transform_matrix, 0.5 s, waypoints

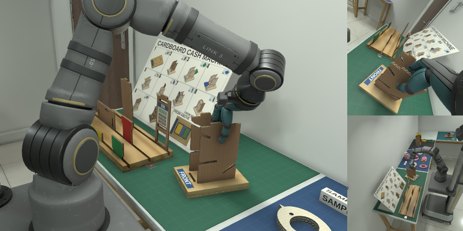R 422 -3 123, -12 5 -99, 31 95 1, 17, tips 13 25 105, 17 54 105, 4 54 105. Base. Camera -80 -546 473, 52 76 -38, 83 -55 3
matrix: -0.944 0.306 -0.122 0.422 0.303 0.952 0.046 -0.003 0.130 0.006 -0.991 0.123; gripper: 0.017; thumb: 0.013 0.025 0.105; index: 0.017 0.054 0.105; middle: 0.004 0.054 0.105
base: 0.000 0.000 0.000

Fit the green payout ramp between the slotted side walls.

matrix: -0.931 0.348 -0.111 0.416 0.346 0.937 0.044 0.002 0.119 0.003 -0.993 0.175
